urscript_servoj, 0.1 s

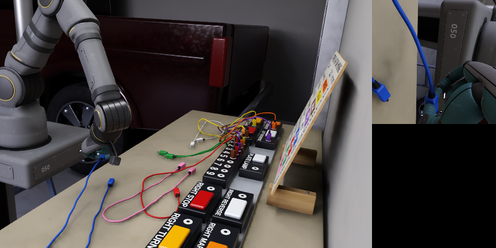R joints -9 28 -24 119 -152 -85 -61, 305 33 76, 1 72 -69, -97 -15 -17, 4, tips 15 28 90, 15 50 92, 5 38 52. Torso joints 565. Base. Camera 776 -659 432, -32 90 -29, 93 35 6
servoj([-0.1643, 0.4895, -0.4271, 2.0726, -2.6496, -1.4869, -1.0647])
rq_move(243)
set_thumb([0.015, 0.028, 0.090])
set_index([0.015, 0.050, 0.092])
set_middle([0.005, 0.038, 0.052])
set_torso([0.565])
set_base([0.000, 0.000, 0.0000])

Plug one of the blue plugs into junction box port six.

servoj([-0.1785, 0.4442, -0.4271, 1.9548, -2.5192, -1.5921, -0.8526])
rq_move(255)
set_thumb([0.016, 0.042, 0.082])
set_index([0.018, 0.035, 0.082])
